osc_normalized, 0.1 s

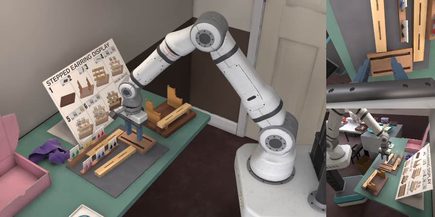R 550 -164 84, -1 0 -100, 77 -64 0, 46. Base. Camera 387 1021 1111, 4 -80 -60, -100 -4 -1

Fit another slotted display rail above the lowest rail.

[0.086, 0.099, -0.049, 0.000, 0.000, 0.000, 0.17, 0.000, 0.000, 0.000]
